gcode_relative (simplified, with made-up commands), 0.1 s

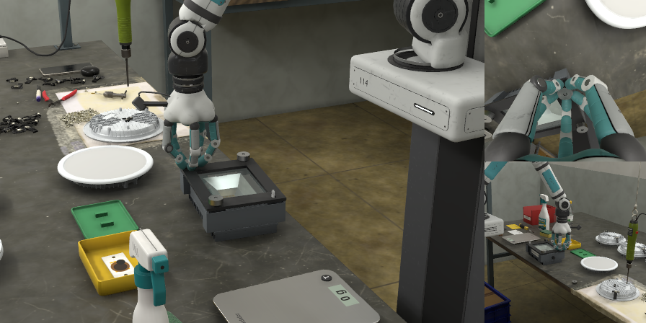R 488 -175 87, 0 0 -100, -100 -10 0, 20, tips 0 -18 147, 16 -9 146, 10 15 146, -9 16 146, -17 -8 146. Camera 1080 1187 716, -42 -82 -39, -89 46 0

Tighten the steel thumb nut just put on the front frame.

G91 G1 X0.0 Y0.1 Z0.0 A0.0 B0.0 C0.0 S19.2
M100 (thumb) 0.0 -3.1 1.0
M100 (index) 3.1 -3.0 1.1
M100 (middle) 2.2 3.0 1.1
M100 (ring) -0.9 4.1 1.0
M100 (little) -3.1 -1.9 1.1
